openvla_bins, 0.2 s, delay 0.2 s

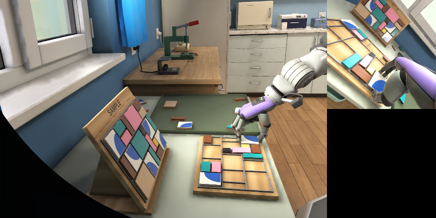R 264 88 896, 2 92 40, -99 -3 12, 47, tips 15 17 122, 24 79 123, 6 78 123, -8 29 64, -17 31 57. Base. Camera 1205, -4 -94 -33

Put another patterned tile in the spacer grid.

128 128 128 128 128 128 88 128 122 130 128 129 128 128 133 129 128 128 128 128 128 128 128 128 128
